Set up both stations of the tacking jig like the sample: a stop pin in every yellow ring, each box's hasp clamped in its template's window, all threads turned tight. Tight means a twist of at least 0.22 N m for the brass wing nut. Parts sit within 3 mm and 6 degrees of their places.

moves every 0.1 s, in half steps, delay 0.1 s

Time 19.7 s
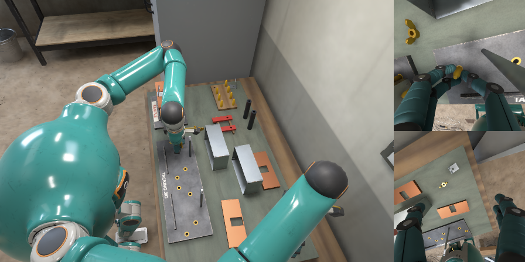C552 R566661304500600500484500401126t500425646i512574647m488574647e509624261 L491700390504598518494518402005t500512645i512485647m488495644e481642454

L500472500i500494500m500490502
L502452500i500497500m500491502
L504430503500498500500t500505500i500498500m500491502
Re500500500 L505414507502494500500i500499500m500493501e488448500
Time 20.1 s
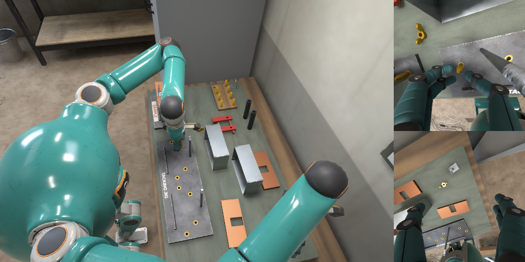C552 R566661304500600500484500401126t500425646i512574647m488574647e509624261 L491690390504598518495518402020t500519645i512480647m488484646e479636454

L517408517500484500500m500495501e473432503
L531414532500470500500e459430515
L552436552498452502500e458454519
L570464567496438501500m500499500e466484523
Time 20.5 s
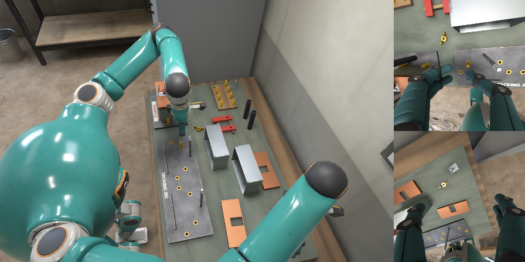C552 R566661304500600500484500401126t500425646i512574647m488574647e510624261 L498673397500598518517518403025t500522645i512479647m488480647e472624457

L578490578496430499500
L581508583498428500500
L582518581498428500500
L582526581498426498500
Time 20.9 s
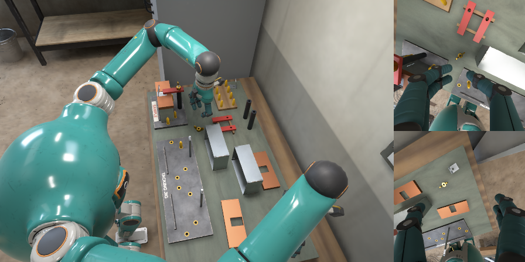C552 R566661304500600500484500401126t500425646i512574647m488574647e510624261 L515673415491599512565515425026t500522645i512479647m488479647e469626461

L580530581499428496500
L580534579499428496500
L580538579498428498500
L580542579498430498500e525516484
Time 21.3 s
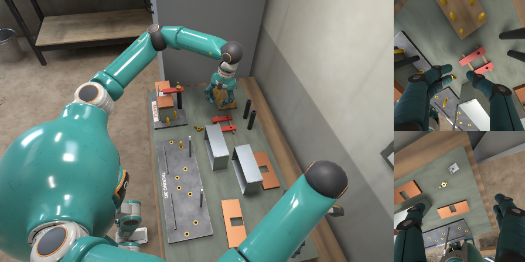C552 R566661304500600500484500401126t500425646i512574647m488574647e509624261 L530679430488599506592514464026t500522645i512479647m488479647e470629461

L577544574499434496500
L569544569499438496500
L554542552501452496500
L537536535503468496500
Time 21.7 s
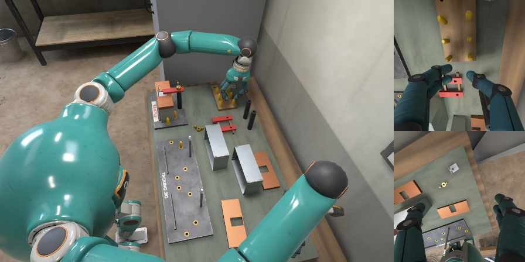C552 R566661304500600500484500401126t500425646i512574647m488574647e509624261 L545688447488599498599512511026t500522645i512479647m488479647e477634457

L518522515502484498500
hold
hold
hold
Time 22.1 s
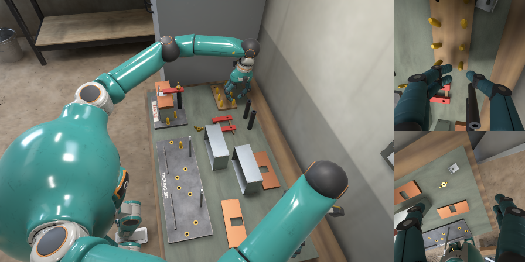C552 R566661304500600500484500401126t500425646i512574647m488574647e509624261 L548691450489599498597511521026t500522645i512479647m488479647e480637454

L504520499498502500500
L504540499t500496500i500504500m500504500
L502542498t500495500i500505500m500505500
L502532498t500495500i500505500m500505500
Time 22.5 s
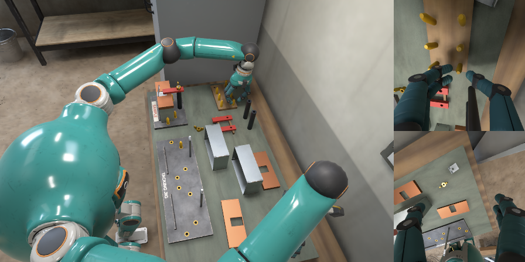C552 R566661304500600500484500401126t500425646i512574647m488574647e509624261 L549697450489599498597511520022t500520645i512481647m488481647e480639454

L500518498t500495500i500505500m500505500
L500506500t500495500i500505500m500505500
Lt500495500i500505500m500505500
Lt500495500i500505500m500505500
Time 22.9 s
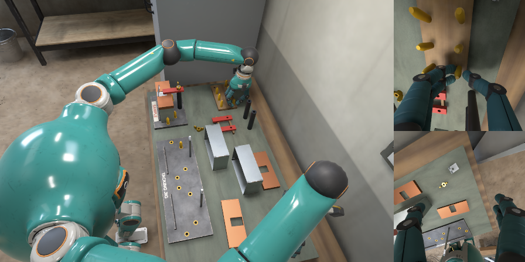C552 R566661304500600500484500401126t500425646i512574647m488574647e509624261 L549700450490599498597511520008t500513645i512487647m488487647e480641455

Lt500495500i500505500m500505500
Lt500501500i500500499m500505500
Lt500501500i500500499m500505500
Lt500496498i500505498m500501499
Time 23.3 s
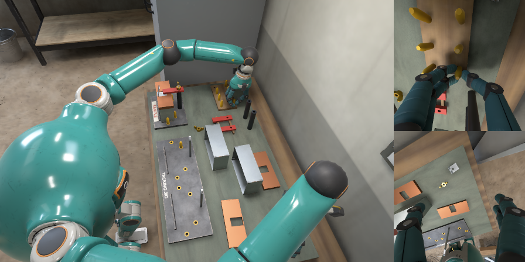C552 R566661304500600500484500401126t500425646i512574647m488574647e509624261 L549700450490599498597511520005t500512646i512487647m488493647e480641455

Lt500491497i500508498m500503498
Lt500487495i500511497m500506497
Lt500488495i500512496m500506497
L500496500i500513495
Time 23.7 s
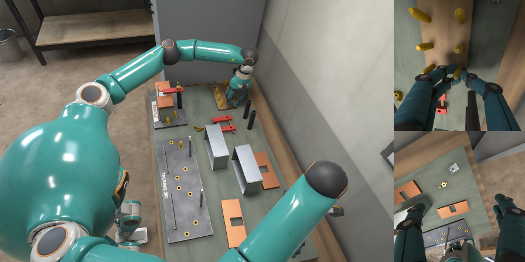C552 R566661304500600500484500401126t500425646i512574647m488574647e509624261 L549700450490599498597511520000t500508645i512487648m488497645e480641455

L500478500i500514495
L498458498i500514494
L490448486500506500500
L481446470500514500500
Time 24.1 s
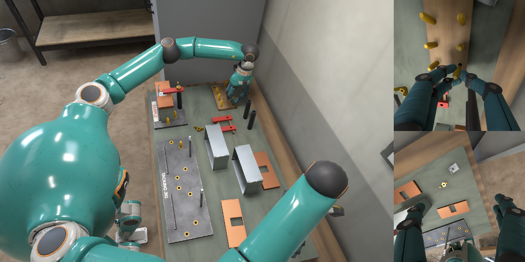C552 R566661304500600500484500401126t500425646i512574647m488574647e509624261 L549694449490599498597511520000t500508645i512487648m488498644e480639454

L468444450500524500500
L457442432502532502500
L447442420502536502500
L445446416502538502500
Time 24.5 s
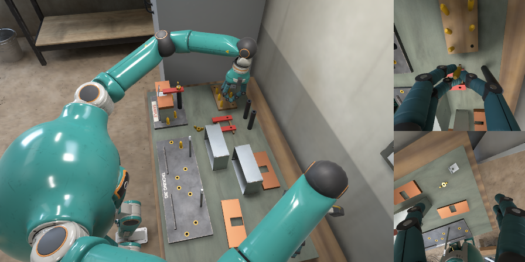C552 R566661304500600500484500401126t500425646i512574647m488574647e509624261 L540680434489599501599511497000t500508645i512487648m488498644e475631457

L446450414502538502500
L444452411501540504500e500468488
L442456411501540504500e503468484
L443458409502540502500e504460478
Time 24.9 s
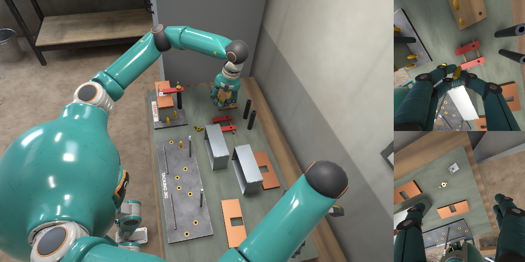C552 R566661304500600500484499401126t500425646i512574647m488574647e510624261 L528670415488599506594513468000t500508645i512487648m488498644e475625455

L443464409502540502500e509462473
L441466409502542502500e512458466
L441472409502542502500e513458462
L441476407502542502500e518464456
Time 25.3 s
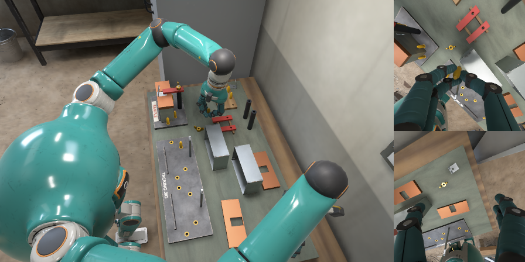C552 R566661304500600500484500401126t500425646i512574647m488574647e509624261 L517663398490599511582515444000t500508645i512487648m488498644e476618451

L441488405502542502500e527476448
L441502405504542503500e532484445
L444526413502538500500e534494445
L452550425502534500500e532504453
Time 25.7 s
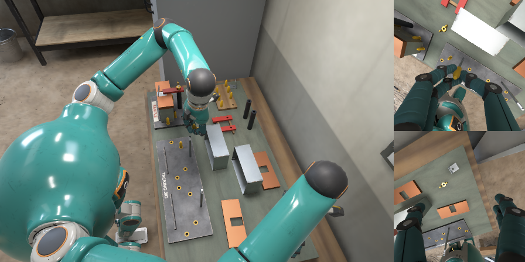C552 R566661304500600499484499401126t500425646i512574647m488574647e510624261 L504662377493598517560518422000t500508645i512487648m488498644e481612439

L465578443500526502500
L476596461500516502500
L486596477500510502500
L494584489
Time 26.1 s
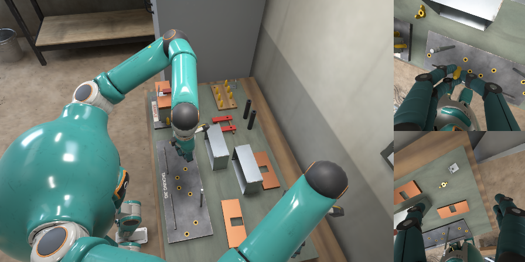C552 R566661304500600500484499401126t500425646i512574647m488574647e510624261 L497680366495598519545519413000t500508645i512487648m488498644e489616430

L499560496
L500536500t500491496i500515494
L500520500
L500514500
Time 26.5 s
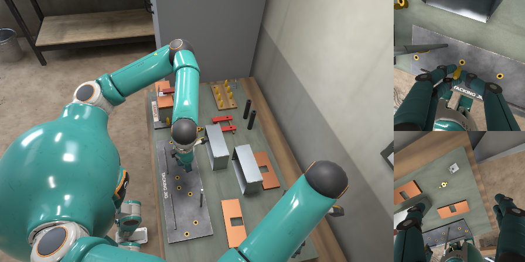C552 R566661304500600500484500401126t500425646i512574647m488574647e509624261 L496691365495598518544519412000t500508645i512487648m488498644e493624429

hold
hold
L500500500
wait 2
L504504501496500499500
L506506503494500499500
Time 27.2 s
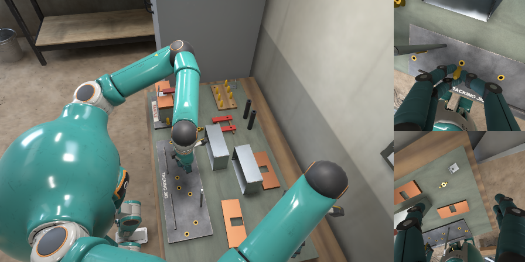C552 R566661304500600500484500401126t500425646i512574647m488574647e510624261 L496693365495598518544519412000t500508645i512487648m488498644e493625429

L504508503e496500510
L502510500498500500500e499502504
L500512498e502506500
L500512500e502506500
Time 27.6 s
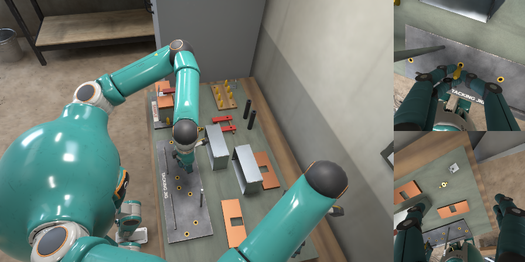C552 R566661304500600500484500401126t500425646i512574647m488574647e510624261 L497695365495599515544516412000t500508645i512487648m488498644e493626431

L500512500e502504498
L500510500
L500510500
L500512500
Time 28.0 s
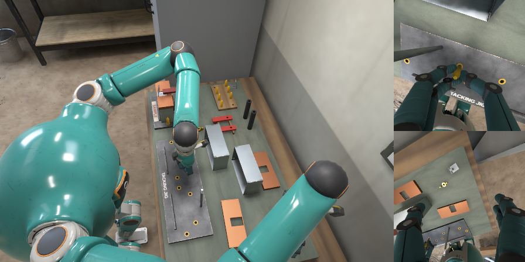C552 R566661304500600500484500401126t500425646i512574647m488574647e509624261 L497697365496599515545516412000t500508645i512487648m488498644e493627430

L500512500
L500512500
L500510500
L500508500
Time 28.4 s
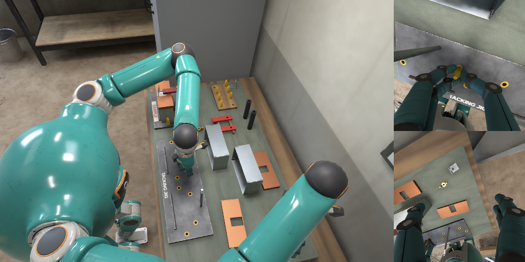C552 R566661304500600500484500401126t500425646i512574647m488574647e509624261 L497700365495599515544516412000t500508645i512487648m488498644e494629430

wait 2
L502504500t500495498i500510496m500501499
Lt500499500i500502500m500501500
Lt500501500i500499500m500499500
L500502500t500503500i500498500m500497500
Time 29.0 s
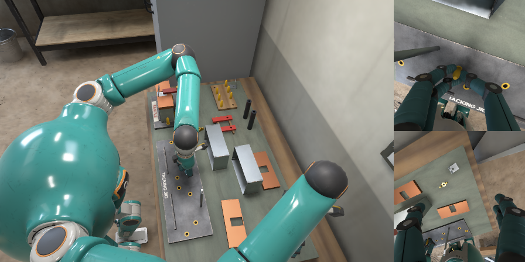C552 R566661304500600500484500401126t500425646i512574647m488574647e509624261 L497701365496599515544516412000t500508645i512487648m488498644e494629430

L500498500t500504500i500497500m500496500
L500490500t500507500i500495499m500491501
L500472500t500507500i500495499m500489502
L500452500t500504500i500499499m500492502
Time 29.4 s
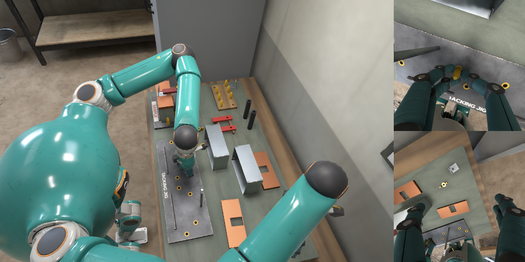C552 R566661304500600500484500401126t500425646i512574647m488574647e509624261 L497699365495599515544516412010t500514645i512482647m488492644e493628430

L502430502t500507500i500497499m500490501
L501412504i500498500m500492501
L503398509500498500500e474448508
L509394518500492500500i500499500e470448511
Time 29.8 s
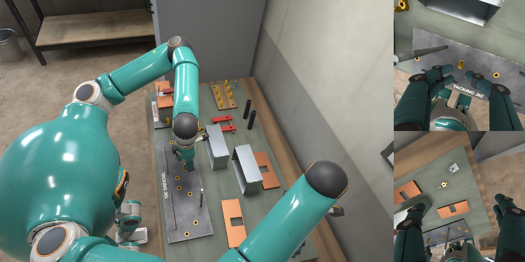C552 R566661304500600500484500401126t500425646i512574647m488574647e509624261 L498683366496599515545515412024t500521645i512480647m488481646e489618432

L517412533500484502500e470464521
L528432549500476502500e468476535
L540464572500466500500
L550486590500458500500
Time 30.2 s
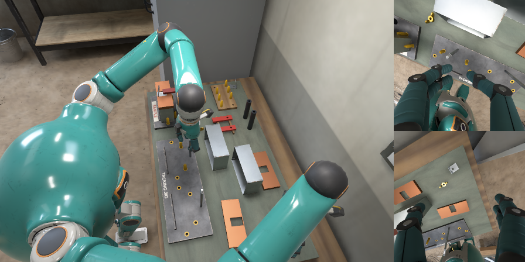C552 R566661304500600500484500401126t500425646i512574647m488574647e509624261 L501666372493599514554515417026t500522645i512479647m488479646e484613437

L552506598500454500500
L554516599500452500500
L552522598500452500500
L553524596498454498500
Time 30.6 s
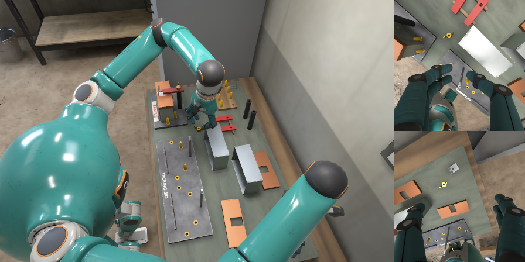C552 R566661304500600500484500401126t500425646i512574647m488574647e509624261 L512666393489599510579515440026t500522645i512479647m488479646e477617449

L553528596498454498500e474518534
L553528594500454498500e480514525
L553530594500454498500
L551532594500454498500
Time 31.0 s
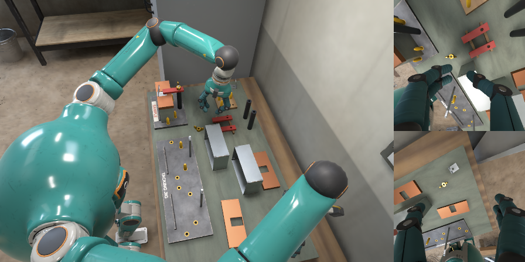C552 R566661304500600500484500401126t500425646i512574647m488574647e510624261 L525672417487599504596513475026t500522645i512479647m488479646e471622458

L551532596500454498500
L553534594500454498500
L553536594500454498500
L551538592500456498500
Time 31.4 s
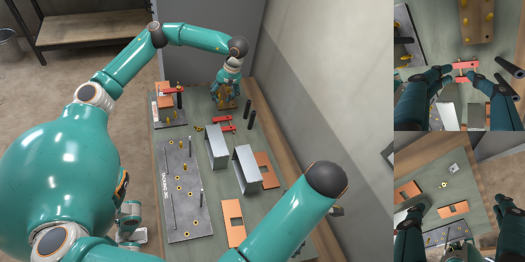C552 R566661304500600500484500401126t500425646i512574647m488574647e510624261 L534679435487599500599513505026t500522645i512479647m488479646e471626459

L548540587500458498500
L545540583500460498500
L534536561500470498500
L522530540500480498500
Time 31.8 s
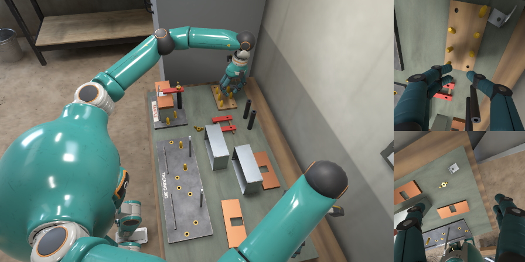C552 R566661304500600500484500401126t500425646i512574647m488574647e510624261 L545688456489599496591512539026t500522645i512479647m488479646e477634456

L511516518
L505506505
hold
hold
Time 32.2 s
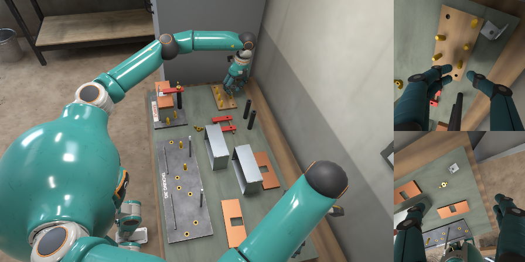C552 R566661304500600500484500401126t500425646i512574647m488574647e510624261 L547691460490599495589511544026t500522645i512479647m488479646e479635455

L498518502500498498500
L495538503t500497500i500504500m500504500
L495542503t500496500i500505500
L500532500t500496500i500505500m500504500
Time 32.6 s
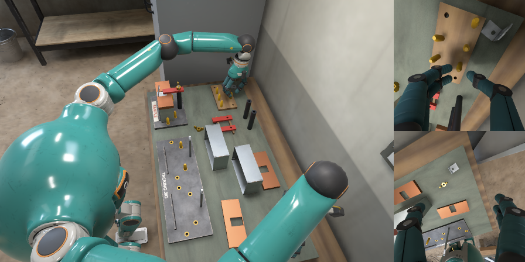C552 R566661304500600500484500401126t500425646i512574647m488574647e510624261 L547695460491599495589510545025t500522645i512480647m488480646e478637456

L502518498t500496500i500505500m500504500
L500506498t500496500i500505500m500504500
Lt500496500i500505500m500504500
Lt500496500i500505500m500505500
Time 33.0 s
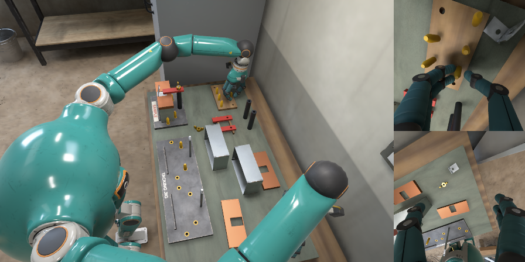C552 R566661304500600500484500401126t500425646i512574647m488574647e510624261 L547700460491599495589510545014t500516645i512486647m488485646e478639457

Lt500496500i500505500m500505500
Lt500496500i500503500m500505500
Lt500501500i500500499m500505500
Lm500505500
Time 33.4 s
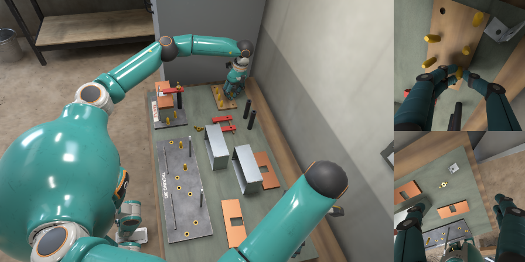C552 R566661304500600500484500401126t500425646i512574647m488574647e510624261 L547700460491599495589510545006t500513645i512489647m488490646e478639457

Lt500498500i500504499m500501500
Lt500492498i500507498m500503498
Lt500488496i500510497m500505497
L500496500t500488495i500511496m500506497
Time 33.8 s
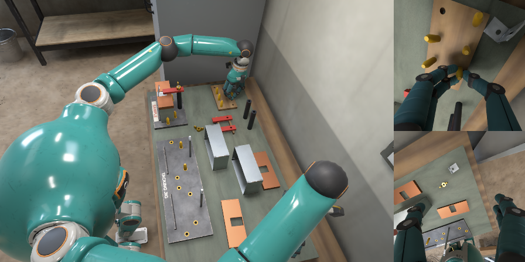C552 R566661304500600500484500401126t500425646i512574647m488574647e510624261 L547700460491599495589510545002t500511645i512489647m488495645e478639457

L500478500i500513495m500505498e503486496
L498460498i500515494e501476496
L494456487500504500500
L487458471500512500500t500491496
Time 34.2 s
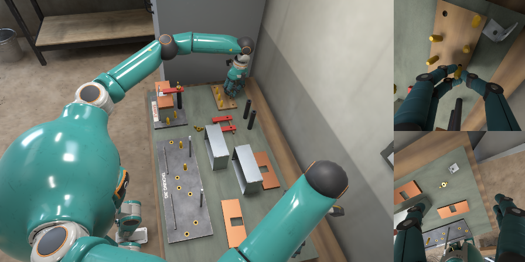C552 R566661304500600500484500401126t500425646i512574647m488574647e509624261 L547695460491599495589510545000t500509645i512489647m488499644e477636456

L474454449502522500500
L462450427502530502500
L456448411500534502500
L455450407500536502500
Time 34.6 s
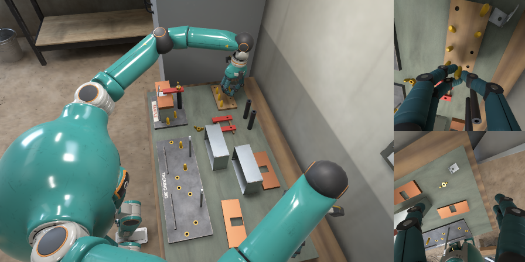C552 R566661304500600500484500401126t500425646i512574647m488574647e510624261 L542686450490599497594511531000t500509645i512489647m488499644e473630459

L453454405502538502500
L452458402502540502500
L450460400499540504500e502472486
L450462400499538504500
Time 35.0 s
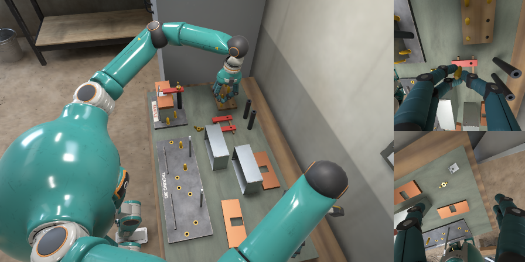C552 R566661304500600500484500401126t500425646i512574647m488574647e510624261 L531674426488599502599512500000t500509645i512489647m488499644e471623458

L452466400500538502500
L452470400500540502500
L450472398502542502500
L450476400502540502500e528474456
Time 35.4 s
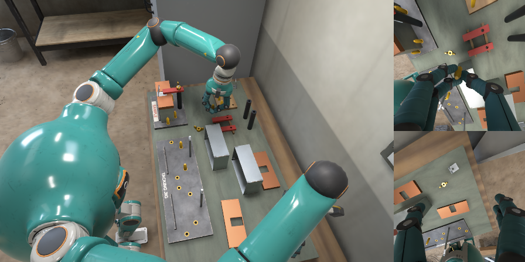C552 R566661304500600500484499401126t500425646i512574647m488574647e510624261 L522668407488599505596513475000t500509645i512489647m488499644e473619454

L450482398502540502500e528474452
L451486396500540502500e534480445
L449494396500542502500e537484437
L450504398502542502500e538486429
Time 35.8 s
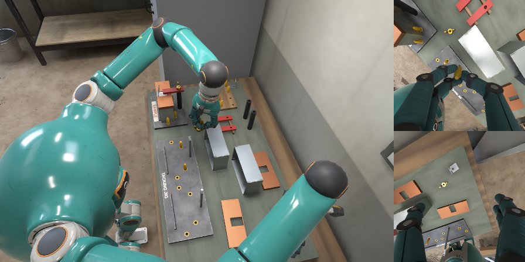C552 R566661304500600500484499401126t500425646i512574647m488574647e510624261 L511664384489599510583515447000t500509645i512489647m488499644e480614443

L450514398502540502500e537488423
L452528400500538502500
L455546407500536502500
L461564418500532500500
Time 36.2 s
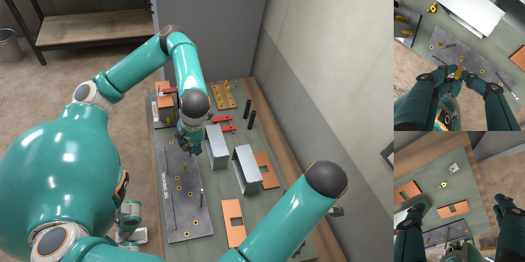C552 R566661304500600500484499401126t500425646i512574647m488574647e510624261 L500667362492599515563517424000t500509645i512489647m488499644e488612427

L468582436500526500500t500492497i500516493
L479590456500518500500
L488580476500510502500
L494562489
